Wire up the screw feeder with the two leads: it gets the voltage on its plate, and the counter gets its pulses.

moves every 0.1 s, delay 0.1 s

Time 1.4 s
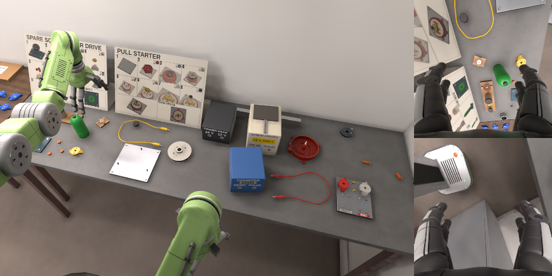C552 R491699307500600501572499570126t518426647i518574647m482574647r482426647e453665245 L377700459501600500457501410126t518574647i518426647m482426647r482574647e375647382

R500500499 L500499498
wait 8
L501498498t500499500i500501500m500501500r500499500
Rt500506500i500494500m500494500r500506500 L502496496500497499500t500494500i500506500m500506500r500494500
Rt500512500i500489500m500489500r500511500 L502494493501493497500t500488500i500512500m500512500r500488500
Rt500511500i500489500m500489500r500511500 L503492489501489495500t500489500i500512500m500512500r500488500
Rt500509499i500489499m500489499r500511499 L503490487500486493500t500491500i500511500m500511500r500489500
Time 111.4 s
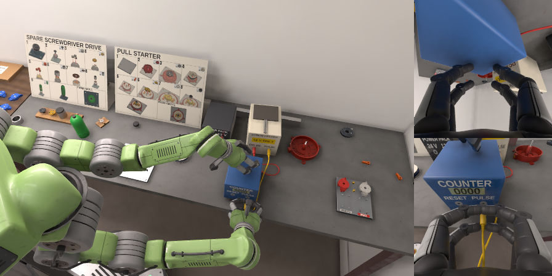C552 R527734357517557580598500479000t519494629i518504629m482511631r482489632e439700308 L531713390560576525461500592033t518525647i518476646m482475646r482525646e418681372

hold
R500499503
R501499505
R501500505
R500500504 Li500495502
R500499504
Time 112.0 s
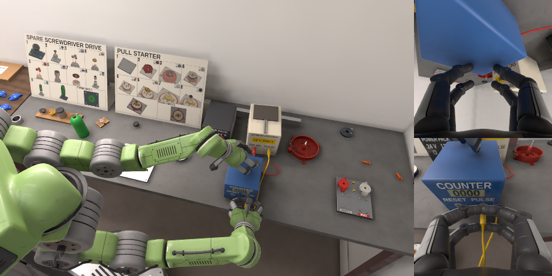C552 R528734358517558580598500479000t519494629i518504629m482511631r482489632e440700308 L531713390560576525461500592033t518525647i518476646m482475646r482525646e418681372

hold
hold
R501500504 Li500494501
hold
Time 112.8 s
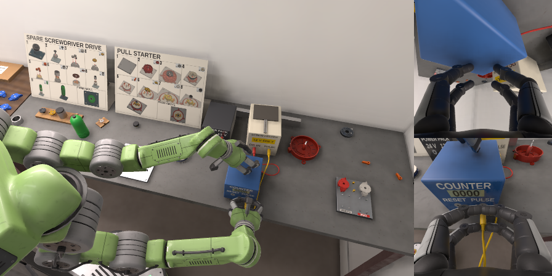C552 R528734358517558580598500479000t519494629i518504629m482511631r482489632e440700308 L531713390560576525461500592033t518525646i518475646m482475646r482525646e418681372

R499497497
R500495498500499500500 Li500494502
R499496498 Lt501501500
R499498499
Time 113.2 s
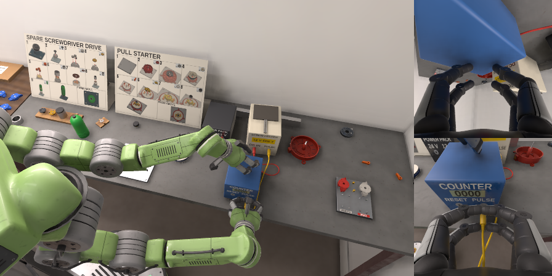C552 R527733357516558580598500480000t519494629i518504629m482511631r482489632e440700308 L531713390560576525461500592033t518524646i518475646m482475646r482525646e418681372

Lt501501500
hold
R500499501
R500499502
R500500504 Lt500501500
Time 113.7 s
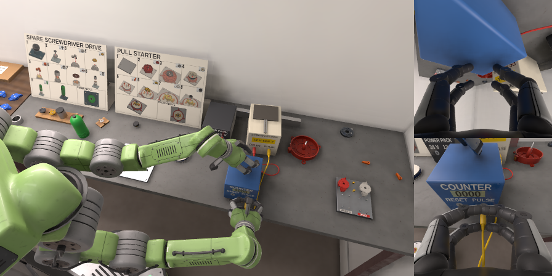C552 R527733357516558580598500480000t519494629i518504629m482511631r482489632e440700308 L531713390560576525462500592033t519525646i518475646m482475646r482525646e418681372

R501500505 Lt500501501
R501499504
R500500503
hold
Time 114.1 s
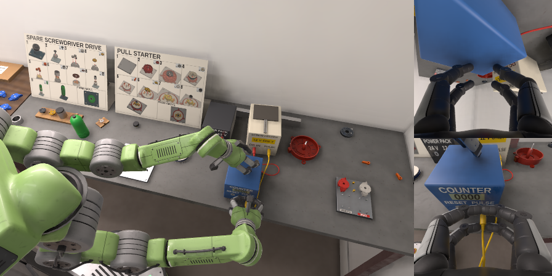C552 R528732358516558580598500480000t519494629i518504629m482511631r482489632e441700308 L531713390560576525461500592033t518525647i518475646m482475646r482525646e418681372

hold
R500500504
R500500507 Lt501502500
R501500508
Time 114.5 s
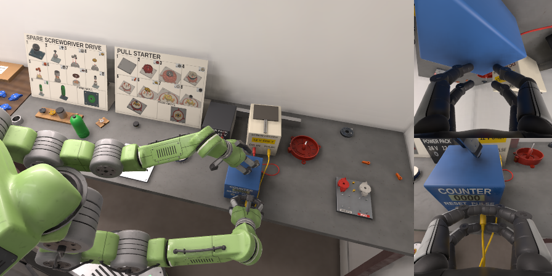C552 R528733360516558580598500480000t519494629i518504629m482511631r482488632e441700308 L531713390560576525461500592033t518525647i518476646m482475646r482525646e418681372

R501500508
R501499510 Li500492503
R501499511
Lt500500501
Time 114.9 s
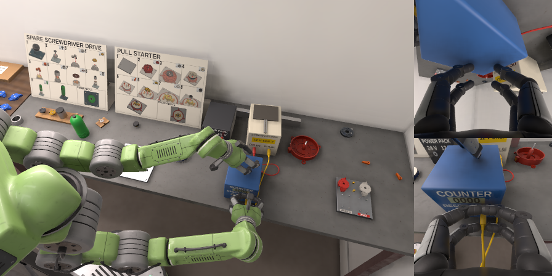C552 R528733361516558580598500480000t519494629i518504629m482511631r482488632e441700308 L531713390560576525461500592034t519526647i518477647m482475646r482525646e418681372

R501498507m500472478 Li500491502
R500499503 Li500490502
R499500500
R499501499 Lt500500501
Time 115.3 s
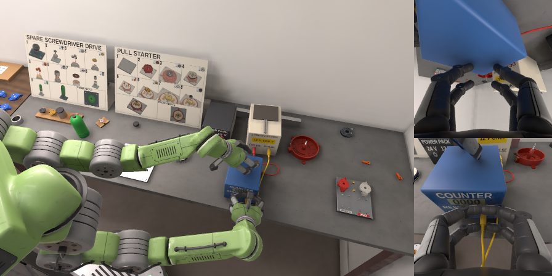C552 R528733361516558580598500480000t519494629i518504629m482511631r482489632e441700308 L531713390560576525461500592034t519524647i518475647m482475646r482525646e418681372

R499501498 Lt500501500
hold
R499501499
Rm500472478
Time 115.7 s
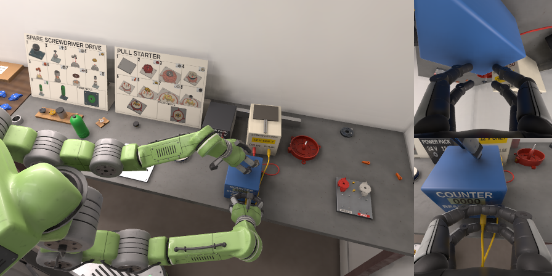C552 R528733361516558580598500480000t519494629i518504629m482511631r482489632e441700308 L530713390560576525461501592034t518524647i518474647m482475646r482525646e418681372

Lt500502500
Ri500477481 L498507499
Rt499509493i500485488m500480485r500522483 L498498499t500502500
R499498497t500496500i500503498m500496495r500505494 L498487499i500493501
R498489492t500487502i500516501m500509499r500492498 L496476499
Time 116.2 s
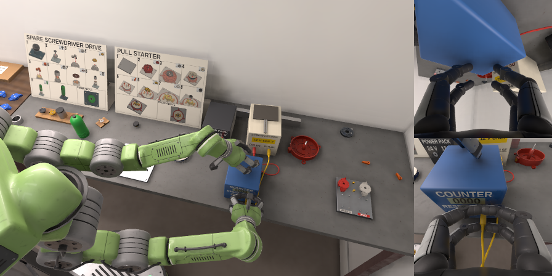C552 R529733361516558580598500480000t519493629i518504629m482511631r482489632e441700308 L530712390559577525461500592041t518526647i518469648m482475646r482525646e418680372

R497479486t500496502i500507502m500500499r500500499 L492469500t500503500i500500499m500496500r500504500
R501469480496500500500t500494501i500510502m500507502r500493501 L481470502t500508500i500497499m500490500r500510500
R507463477492500501500i500504501m500502501r500497501 L471470504t500513500i500492499m500485500r500515500
R512460477489500502500t500492500i500509501m500508501r500492500e527482498 L464472506t500516500i500487499m500483500r500517500
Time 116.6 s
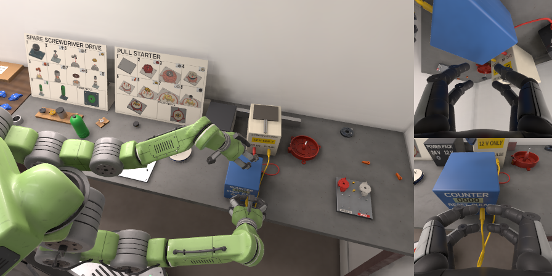C552 R529724354516561578598499480012t519486630i518514630m482514630r482485630e443695307 L525700391559576525461500592048t518531647i518467647m482470647r482530647e415681372

R514461477489500503500t500488500i500513500m500512500r500488500e530482498 L459472507t500518500i500483499m500482500r500518500e492505502
R512470481491500502500t500484502i500516502m500517502r500484502e526485498 L457472506t500518500i500482500m500481500r500519500
R507480487494500501500t500484507i500518509m500519509r500482509e518491499 L457472505t500518500i500481500m500481500r500519500e490504501
R502489494496500500500t500484514i500515514m500515514r500485514 L458473505t500517500i500481500m500481500r500519500
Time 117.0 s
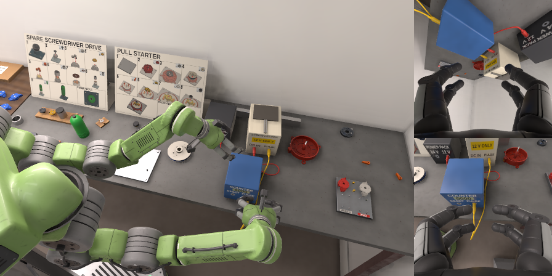C552 R534710345514571569598500480041t519471632i518528632m482528632r482472632e453689306 L508688394560576525462500592088t518553647i518448647m482448647r482552647e407686374

R500494498t500483514i500517513m500517513r500483513 L461475505t500518500i500481500m500481500r500519500
Rt500483509i500518508m500518508r500481508 L471481505t500511500
Rt500483503i500519503m500519503r500480503 L481488503t500507500
Rt500481501i500519501m500519501r500481501 L490494501t500503500
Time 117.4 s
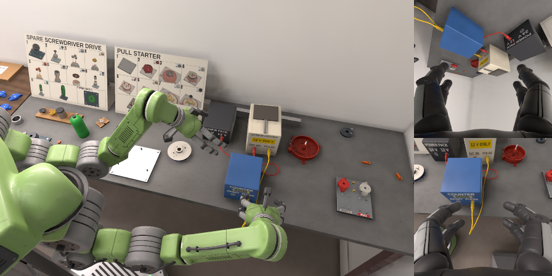C552 R535708344514573567598500480085t519450647i518550647m482551647r482449647e454688306 L494679396560576525462500592126t518572647i518427647m482427647r482573647e403686375

Rt500481500i500519500m500519500r500482500 Lt500501500
Ri500515500m500515500r500486500
Rt499492499
hold
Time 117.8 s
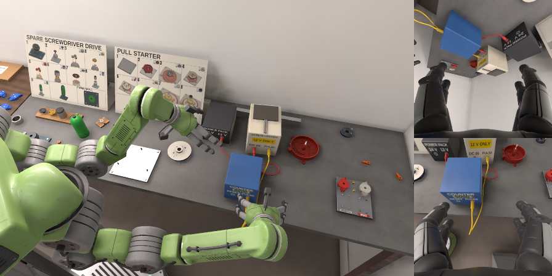C552 R535708344514573567598500480126t519429647i518573647m482573647r482427647e454688306 L493678396559577525461500592126t518574647i518426647m482426647r482574647e403686375

R498499500
R498499500t500499500
R497499500
hold
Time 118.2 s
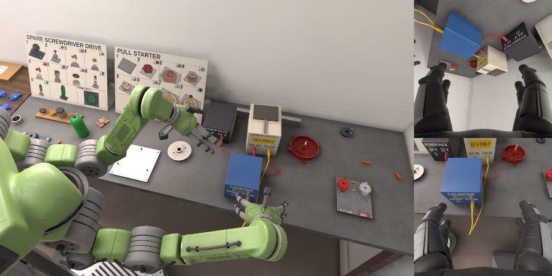C552 R535708344514573567598500480126t518426646i518574647m482574647r482426647e453689306 L493678396559577525461500592126t518574647i518426647m482426647r482574647e403686375

hold
hold
hold
hold
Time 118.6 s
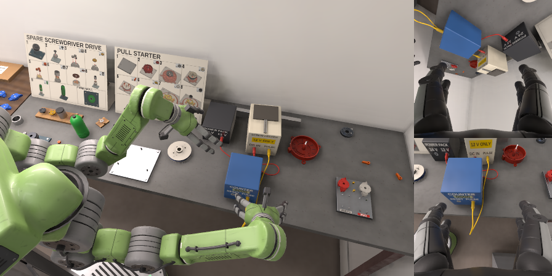C552 R535708344514573567598500480126t518426646i518574647m482574647r482426647e453689306 L493678396559577525461500592126t518574647i518426647m482426647r482574647e403686375

hold
hold
hold
hold
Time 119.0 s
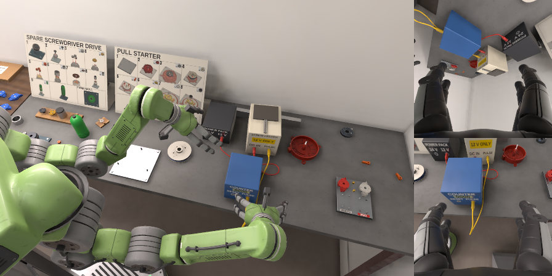C552 R535708344514573567598500480126t518426646i518574647m482574647r482426647e453689306 L493678396559577525461500592126t518574647i518426647m482426647r482574647e403686375

done
